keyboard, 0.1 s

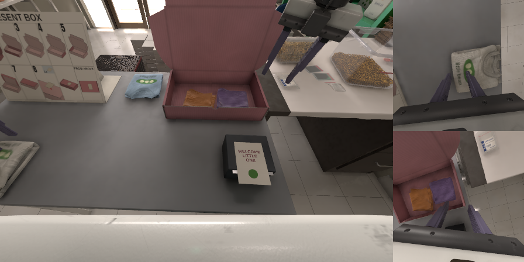R 238 242 375, -7 99 11, 89 11 -45, 60. L -597 371 226, 0 100 -6, -4 -6 -100, 45. Base. Head 0 55. Camera 1221, 0 82 57, 100 0 0

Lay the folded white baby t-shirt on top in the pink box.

R> d11 r5 s3 e3 j1 L> f4
